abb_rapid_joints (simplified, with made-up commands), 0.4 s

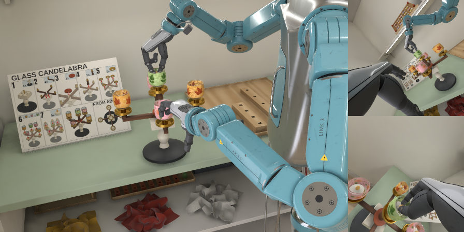R joints 48 35 -33 114 41 -94 29, 501 -193 309, 0 -1 -100, 97 26 0, 0, tips 15 36 124, 16 55 126, 6 43 66. L joints 4 46 -24 134 45 -35 -2, 389 107 254, 38 -42 -83, -55 61 -56, 96, tips 15 12 123, 21 -106 124, 4 -106 125. Torso joints 418. Base. Camera 195 1049 763, 18 -88 -44, -98 -17 -8
T_ROB_R: MoveAbsJ [48.3,35.1,-33.1,114.0,41.2,-93.9,29.0], v10, fine, tool0;
T_ROB_R: g_MoveTo 0.0;
T_ROB_R: Set_thumb [15.2,36.1,124.1];
T_ROB_R: Set_index [16.2,54.9,125.5];
T_ROB_R: Set_middle [6.3,43.4,66.5];
T_ROB_L: MoveAbsJ [3.6,45.8,-24.1,133.8,44.9,-34.8,-1.7], v10, fine, tool0;
T_ROB_L: g_MoveTo 96.0;
T_ROB_L: Set_thumb [15.2,12.0,123.1];
T_ROB_L: Set_index [21.2,-105.7,124.2];
T_ROB_L: Set_middle [4.1,-106.2,125.3];
Set_torso [418.0];
Set_base [0.0,0.0,0.0];

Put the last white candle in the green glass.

T_ROB_R: MoveAbsJ [49.6,34.9,-32.8,114.1,42.0,-95.2,29.1], v30, fine, tool0;
T_ROB_R: Set_thumb [15.2,36.5,124.2];
T_ROB_R: Set_index [16.2,54.5,125.7];
T_ROB_R: Set_middle [6.3,44.4,66.5];
Set_base [-0.1,-0.1,0.0];
